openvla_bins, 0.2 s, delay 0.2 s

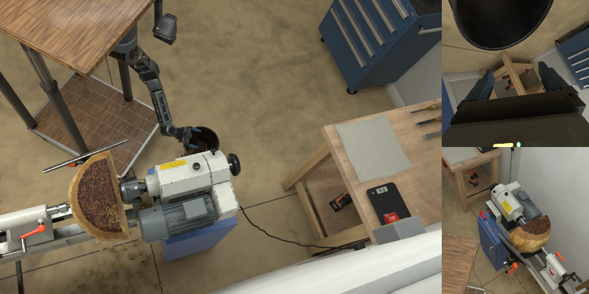R -151 -51 2199, 72 21 66, 15 -98 14, 94. Camera 2394, 15 -40 -91

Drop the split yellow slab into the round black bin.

126 124 117 128 128 128 254
